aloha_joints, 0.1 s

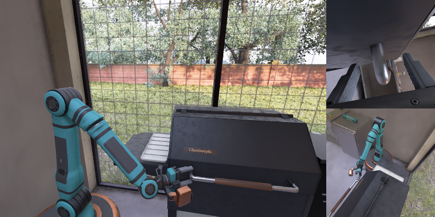R joints 30 0 138 136 57 -62, 675 -198 851, 99 11 -1, 1 0 100, 71. Base. Camera 373 -778 1380, 25 93 -26, 97 -26 1
[0.516, 0.008, 2.406, 2.366, 0.998, -1.082, 0.64, 0.000, 0.000, 0.000]

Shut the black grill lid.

[0.599, -0.054, 2.458, 2.272, 1.030, -1.026, 0.64, 0.000, 0.000, -0.001]
